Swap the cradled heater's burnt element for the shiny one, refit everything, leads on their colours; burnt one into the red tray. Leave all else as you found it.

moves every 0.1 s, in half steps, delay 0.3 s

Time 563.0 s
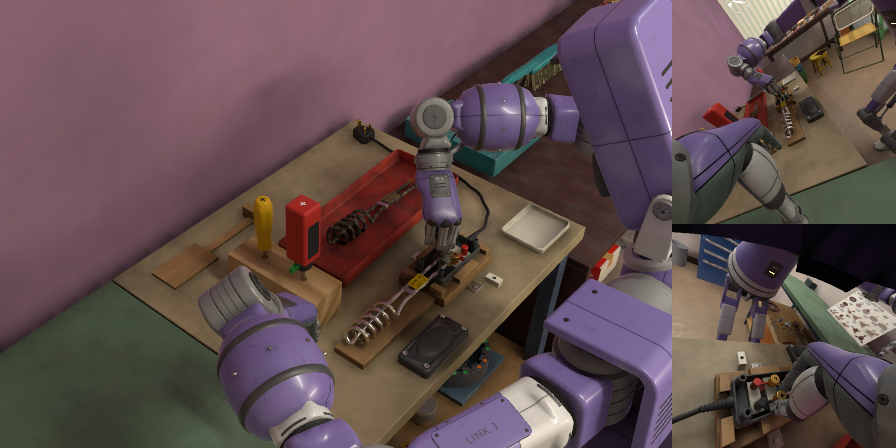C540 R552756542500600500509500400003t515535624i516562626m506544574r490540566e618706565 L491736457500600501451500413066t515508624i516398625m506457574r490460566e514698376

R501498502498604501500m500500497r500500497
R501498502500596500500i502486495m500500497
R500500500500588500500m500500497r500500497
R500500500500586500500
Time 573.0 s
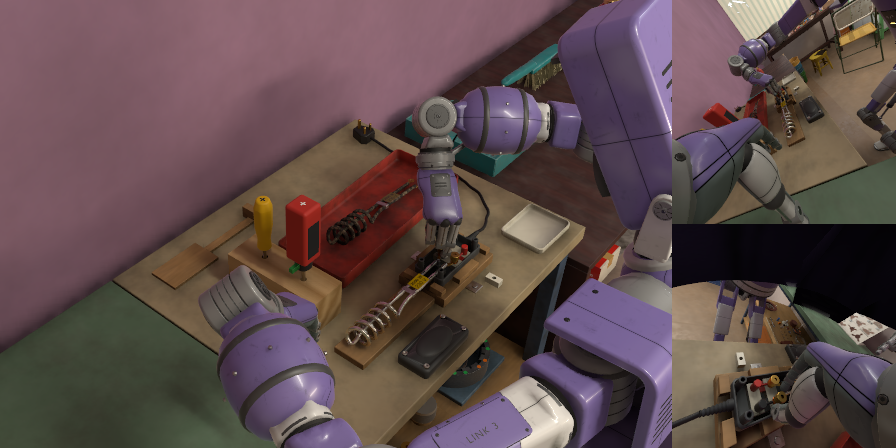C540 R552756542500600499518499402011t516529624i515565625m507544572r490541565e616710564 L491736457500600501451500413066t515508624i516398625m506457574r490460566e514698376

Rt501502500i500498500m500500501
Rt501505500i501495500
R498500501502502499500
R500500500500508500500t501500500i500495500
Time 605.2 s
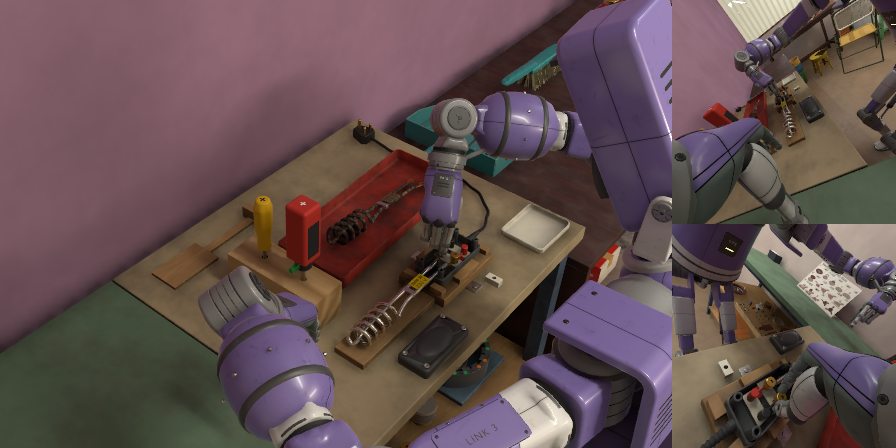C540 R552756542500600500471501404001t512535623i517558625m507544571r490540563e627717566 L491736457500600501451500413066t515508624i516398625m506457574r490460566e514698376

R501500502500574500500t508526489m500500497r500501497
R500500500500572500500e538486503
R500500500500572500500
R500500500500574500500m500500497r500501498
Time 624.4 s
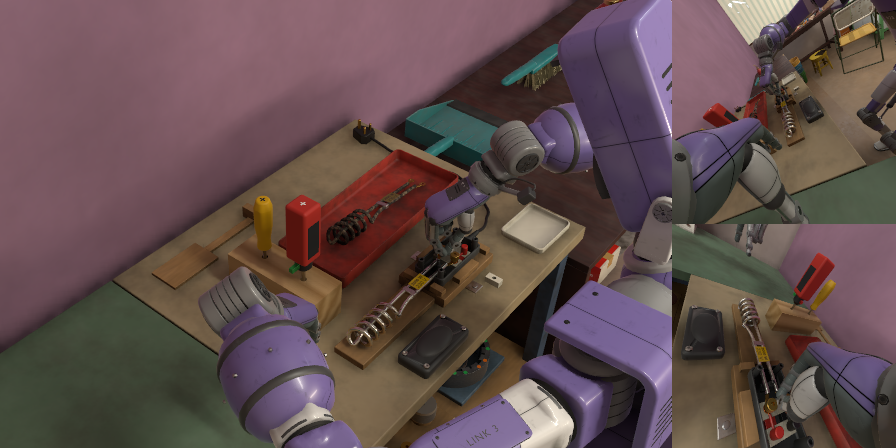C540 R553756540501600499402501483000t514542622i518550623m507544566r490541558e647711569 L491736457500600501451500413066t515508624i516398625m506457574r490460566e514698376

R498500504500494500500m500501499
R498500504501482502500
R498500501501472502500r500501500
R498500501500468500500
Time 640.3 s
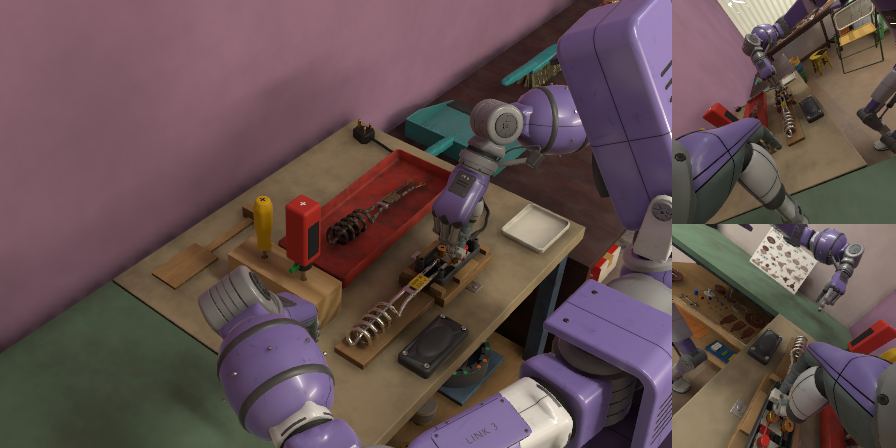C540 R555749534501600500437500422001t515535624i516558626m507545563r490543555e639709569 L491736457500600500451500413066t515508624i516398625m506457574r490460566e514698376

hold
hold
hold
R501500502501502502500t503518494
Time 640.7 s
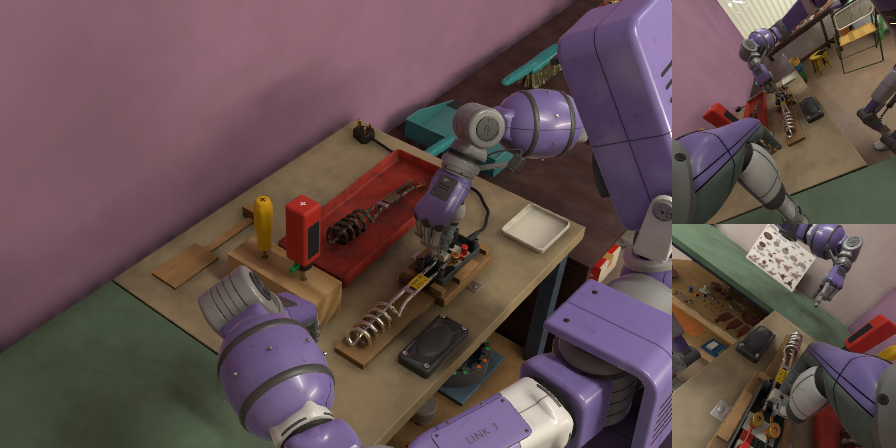C540 R549752534500600500437500422001t515535624i516558626m507545563r490543555e634711568 L491736457500600501451500413066t515508624i516398625m506457574r490460566e514698376

R501500502502504503500
R503502501
R503502501
R501504502
R500506500
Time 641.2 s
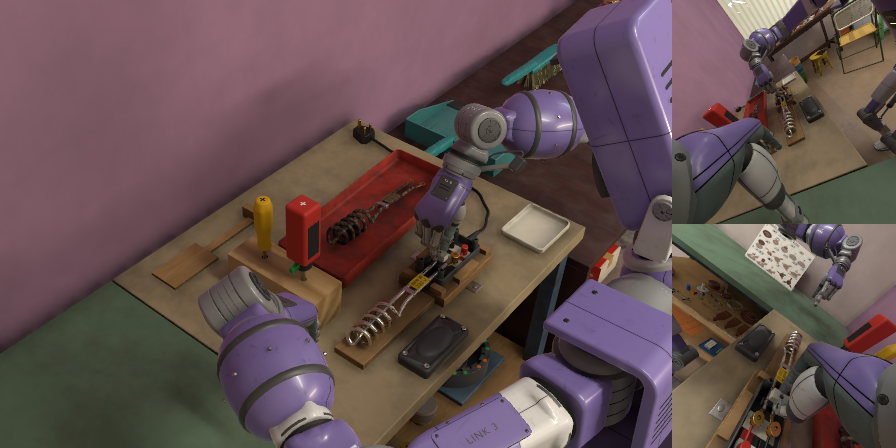C540 R549752534499600501436500423001t515535624i516558625m507545563r490543555e635711569 L491736457500600501451500413066t515508624i516398625m506457574r490460566e514698376

R500508500
R500508500
R500510500
R500508500
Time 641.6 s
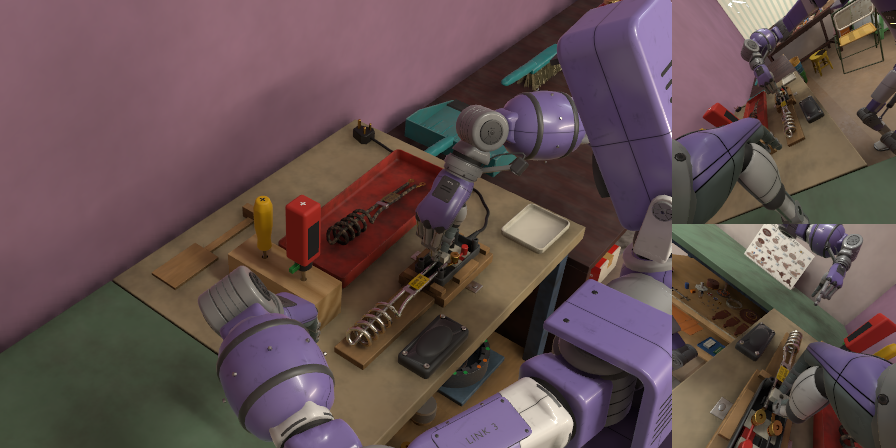C540 R550753534499600501436500423001t515535624i516558625m507545563r490543555e635711569 L491736457500600501451500413066t515508624i516398625m506457574r490460566e514698376

R500508500
R500510500
hold
hold
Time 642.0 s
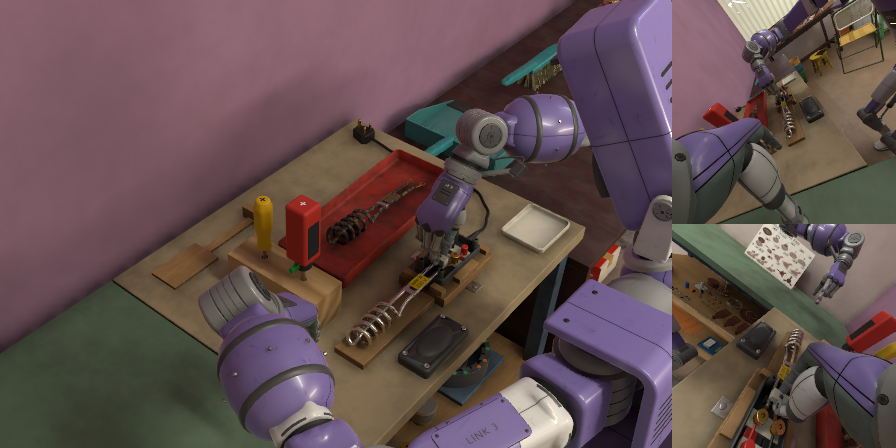C540 R550754534499600501436500423001t515535624i516558626m507545563r490543555e635712568 L491736457500600501451500413066t515508624i516398625m506457574r490460566e514698376

hold
Rt501509497i501490497
Rt501500500i500499500
Rt500499500i500501500
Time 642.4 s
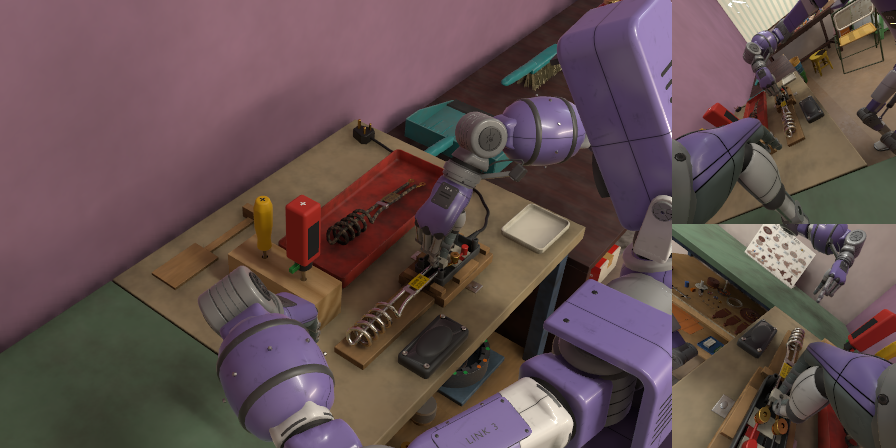C540 R549756534499600501436500423001t515535624i516558626m507545563r490543555e635712568 L491736457500600501451500413066t515508624i516398625m506457574r490460566e514698376

Rt500498500i500501500
Rt500498500i500502500
Rt500498500i500502500
R500502500t500498500i499503499
Rm500500502r500499502
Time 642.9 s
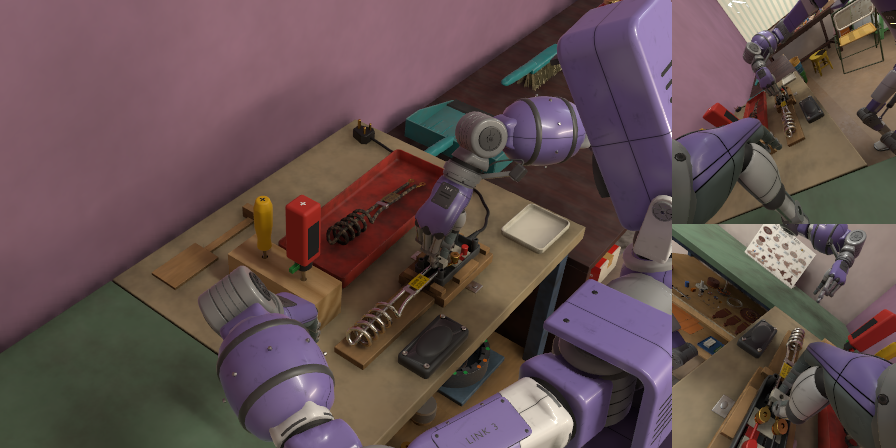C540 R550756534499600501436500423004t515533625i516560626m507545563r490543555e635712568 L491736457500600501451500413066t515508624i516398625m506457574r490460566e514698376

Ri500502500r500498506
Rm500499507r500497506
R500498500m500499504r500498507
R500494500i500499500r500499505
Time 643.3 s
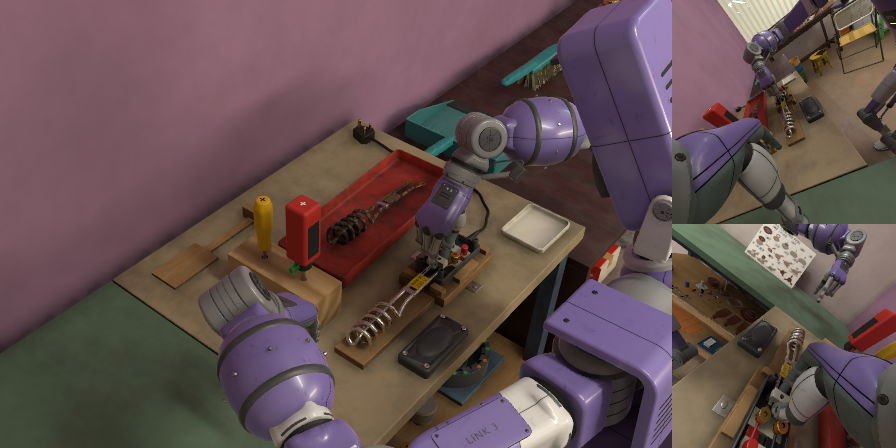C540 R550756534499600501436500423008t515531624i515563625m507545564r490543556e635713568 L491736457500600501451500413066t515508624i516398625m506457574r490460566e514698376

R500488500m499499504
R501482502499500498500r500500502
R501482502498500497500
Rm500500502
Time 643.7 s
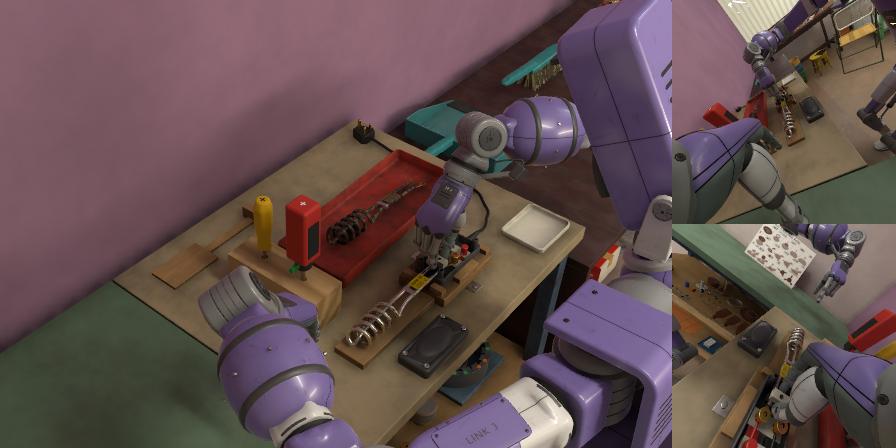C540 R550755534499600501436500423008t515530624i516564626m507544569r490540564e635712568 L491736457500600501451500413066t515508624i516398625m506457574r490460566e514698376

Rm500501502
hold
hold
Rt500505500i500494500
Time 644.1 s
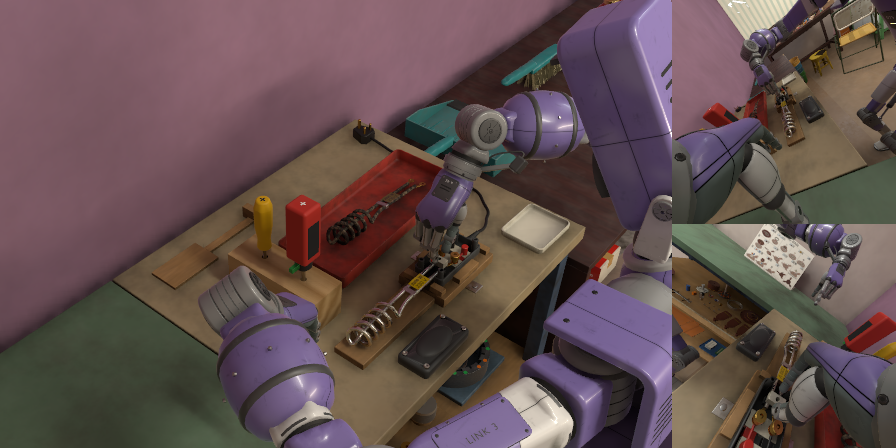C540 R550752534500600500436500423007t515530624i516563626m506542572r490540566e635711569 L491736457500600501451500413066t515508624i516398625m506457574r490460566e514698376

hold
Rt500505500i501494500
Rt500505500i501493500
Rt500505500i501494500
Rt500505500i501494499
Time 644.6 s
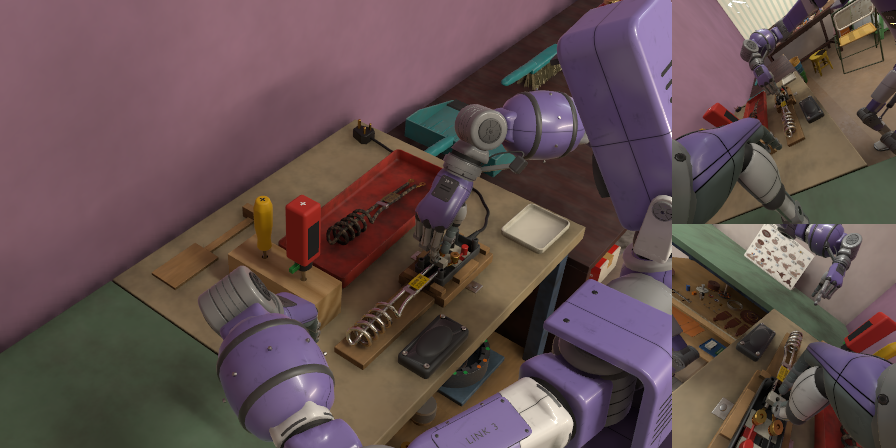C540 R550752534500600500436500423003t515534625i516559626m506543574r490540566e635711569 L491736457500600501451500413066t515508624i516398625m506457574r490460566e514698376

Rt500505500
Rt500502499i501495499
Rt500509496i501489496m500500498r500500499
Rt500504498i500493498m500500497r500500497
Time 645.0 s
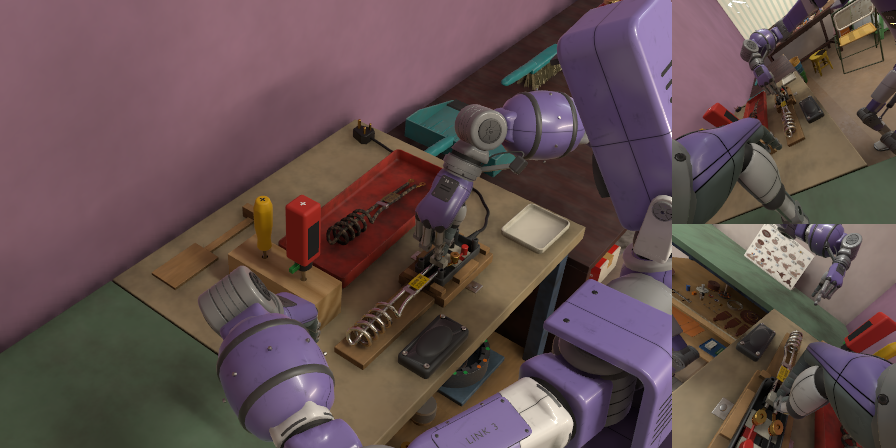C540 R550752534500600500436500423000t515539625i517553626m506543574r490540566e635711569 L491736457500600501451500413066t515508624i516398625m506457574r490460566e514698376

Ri500497499m500500497
R500502500m500500497
R500504500t501507499i501497499m500500499r500501499
Rt501506499i501497499m500500499r500501499
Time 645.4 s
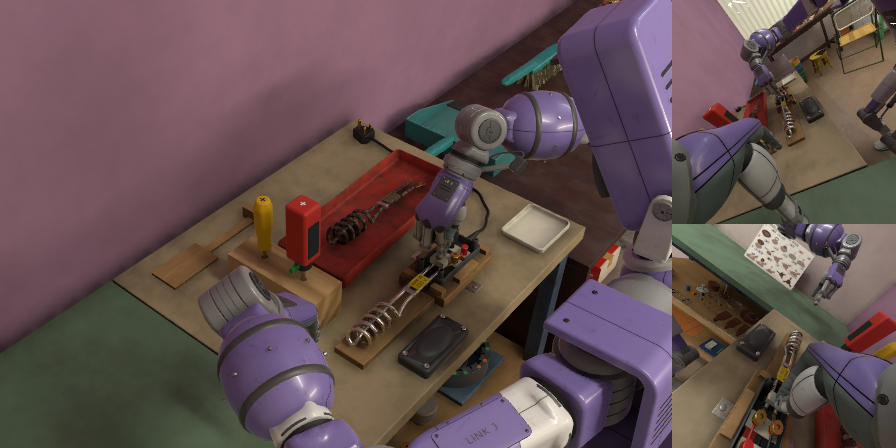C540 R550752534500600500436500423000t515538624i517549625m506543572r490540565e635711569 L491736457500600501451500413066t515508624i516398625m506457574r490460566e514698376

Rt500505499i500498500
Rt500504499i500499500m500500501r500500501
Rt501513495i501490496
R500504500t503524490i504478490m500500498r500500498
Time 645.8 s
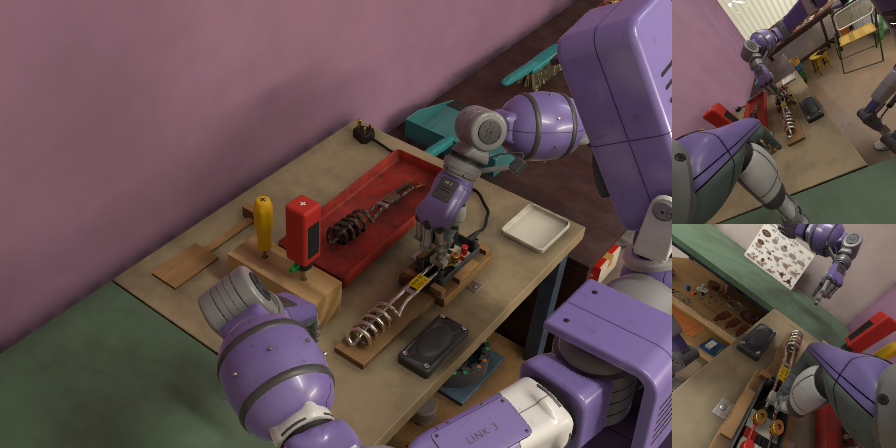C540 R550753534500600500436500423000t515539625i517550625m506543570r490541562e635711568 L491736457500600501451500413066t515508624i516398625m506457574r490460566e514698376

R500508500
R500512500m500500497
R499516503m500500497r500501497
R501520502m500500497
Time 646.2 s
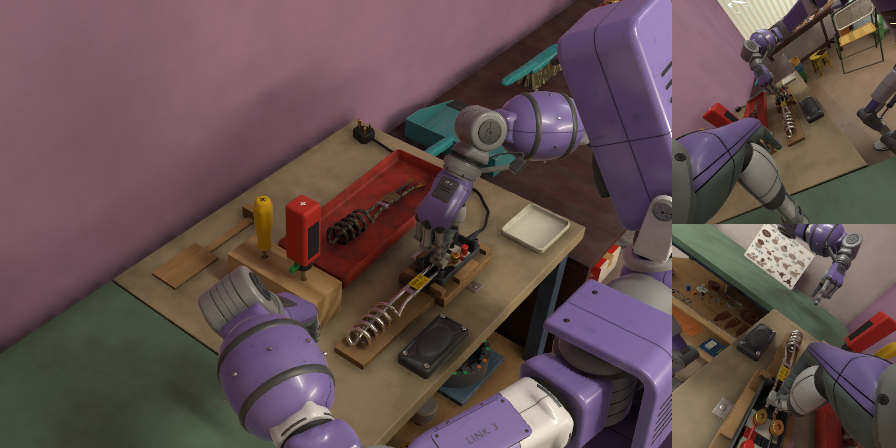C540 R550753534500600500436500423000t514542624i517551625m506543570r490541563e635711568 L491736457500600501451500413066t515508624i516398625m506457574r490460566e514698376

R501524502t504521491m500500497r500501497
R501528502t503520492i503481491m500501497r500501498
R501530502t503519493i503482492r500501498
R501532502
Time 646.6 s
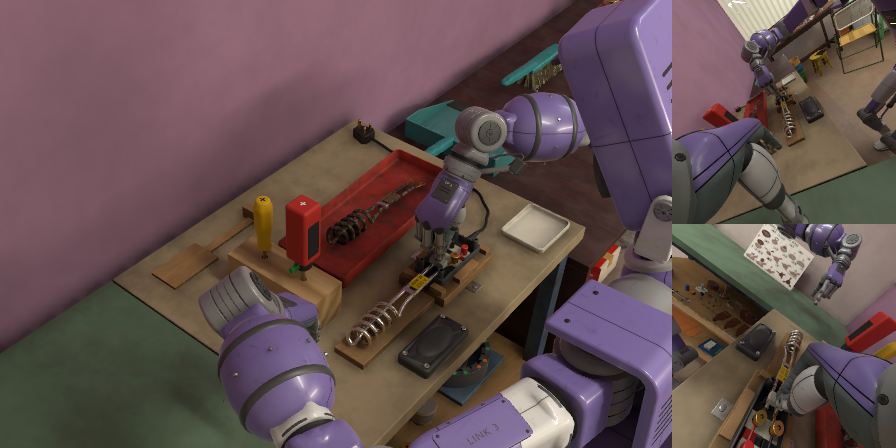C540 R550753534499600500436499423000t514542624i517550625m506544566r490542559e635712568 L491736457500600501451500413066t515508624i516398625m506457574r490460566e514698376

hold
Rt502511496i501491496m500500501r500500501
Rt502505499i500499500m500499503r500499503
Rt502509497i500495498m500499505r500498505
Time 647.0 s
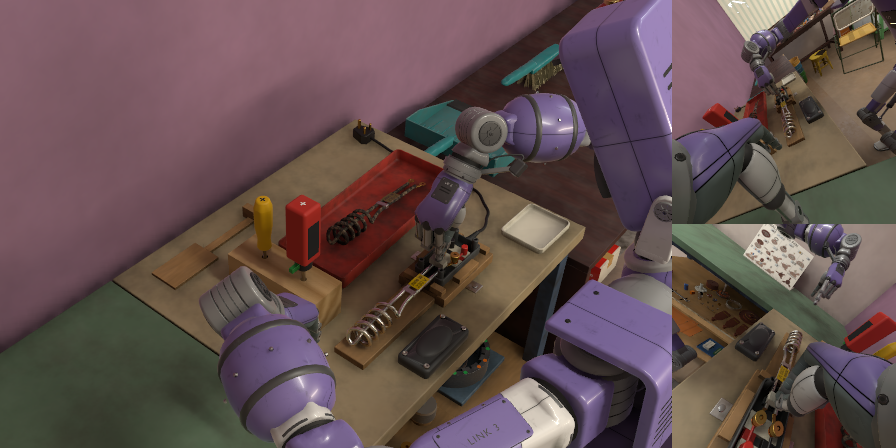C540 R549753534499600500436499423000t514541624i518549625m506545563r490543556e635712568 L491736457500600501451500413066t515508624i516398625m506457574r490460566e514698376

R503526505t504524490i504481491m500500502r500499502
R503520505m500501499r500500499
R502512503i504481491m500500497
R502502503t503515495i502489495m500500498r500501498e501492502
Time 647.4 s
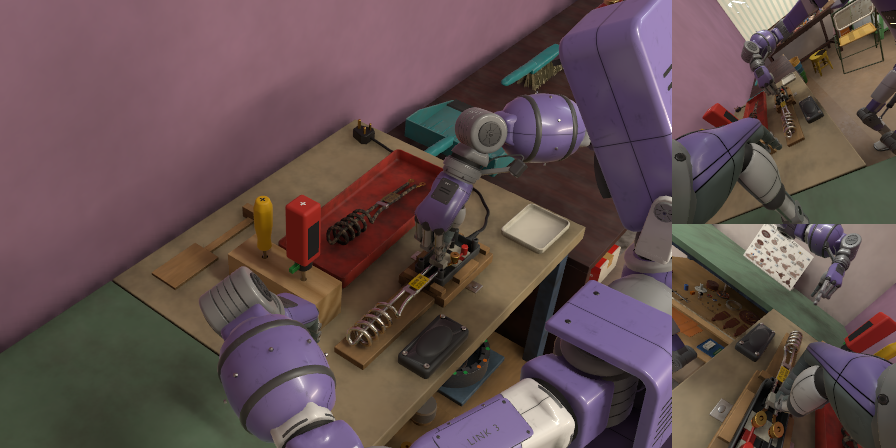C540 R549753534499600500436499423000t514539625i517548625m506544566r490542559e635712568 L491736457500600501451500413066t515508624i516398625m506457574r490460566e514698376

R501492502t504513496i502490496
R501482502t504518493i503484493m500500501
R501474497500506500500t504522491i504479490m500501500
R500474490500514500500t504522491m500501499r500500499
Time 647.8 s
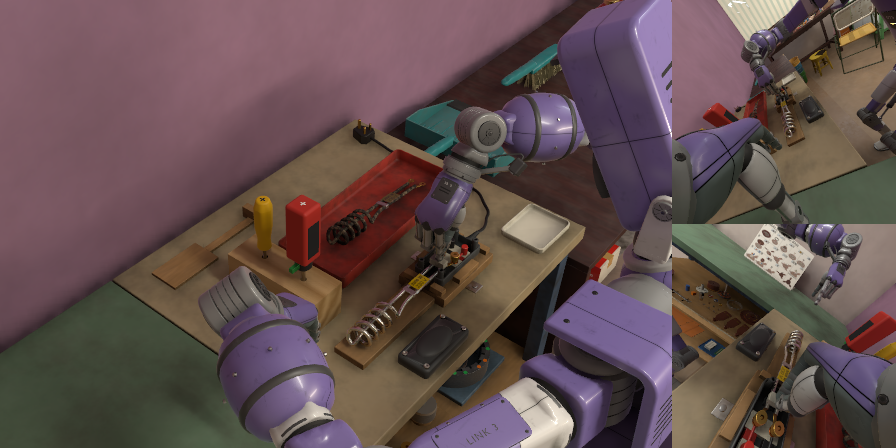C540 R550753534500600500436500423000t513541624i517549625m506544565r490542558e635711569 L491736457500600501451500413066t515508624i516398625m506457574r490460566e514698376

R501474484500522500500m500501498
R503476483500524500500r500500499
R501482487500518500500
Rt505517493i503483492m500500498r500501498
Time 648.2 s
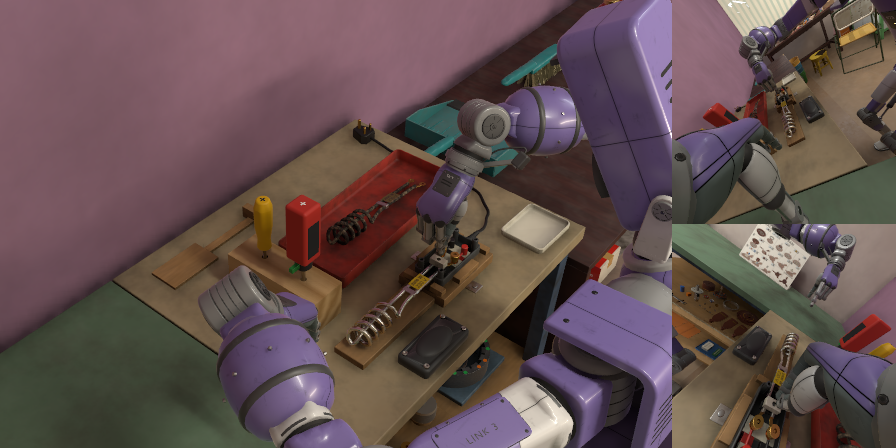C540 R550749533500600500432500427000t512542624i517550625m506545565r490543557e635709569 L491736457500600501451500413066t515508624i516398625m506457574r490460566e514698376

Rt504508497i502492497m500501497
R500500500t503502499i501498499m500500499
Rm500499502r500499502
Rt501501499i500501500m500499504
